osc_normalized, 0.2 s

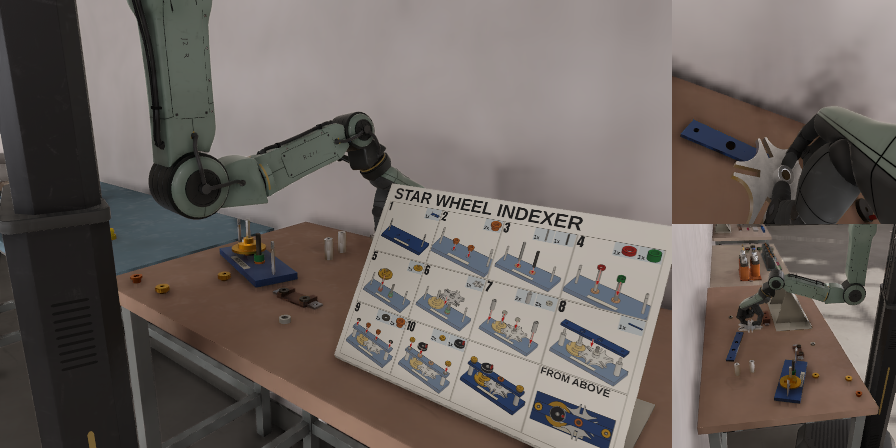R 528 63 107, 0 0 -100, 99 -12 0, 9, tips 22 35 129, 24 71 132, 8 55 76, -13 51 67. Base. Camera -132 -821 442, 48 84 -27, 87 -50 -1

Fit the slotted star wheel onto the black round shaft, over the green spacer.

[-0.042, 0.119, 0.023, -0.011, -0.001, 0.224, 1.00, 0.000, 0.000, 0.000, 0.000, 0.000, 0.000, 0.000, 0.000, 0.000, 0.000, 0.000, 0.000, 0.000, 0.000, 0.000]
